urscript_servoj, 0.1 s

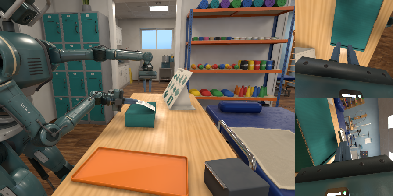R joints 22 -7 -55 90 -53 -61 -25, 539 80 133, 98 6 -16, 17 -3 99, 0. L joints 94 21 -106 34 116 -85 -95, 633 240 161, -5 -20 -98, -96 27 -1, 20. Torso joints 398. Base. Camera 453 -822 386, 16 96 -25, 99 -17 -1
servoj([0.3886, -0.1142, -0.9515, 1.5729, -0.9173, -1.0579, -0.4301]) # right
rq_move(254) # right
servoj([1.6341, 0.3662, -1.8450, 0.5872, 2.0199, -1.4891, -1.6574]) # left
rq_move(209) # left
set_torso([0.398])
set_base([0.000, 0.000, 0.0000])

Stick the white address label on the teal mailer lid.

servoj([0.4503, -0.1552, -1.0350, 1.4949, -0.9227, -1.1358, -0.3546]) # right
rq_move(245) # right
servoj([1.6334, 0.3672, -1.8449, 0.5890, 2.0200, -1.4878, -1.6570]) # left
set_base([0.000, 0.000, 0.0001])
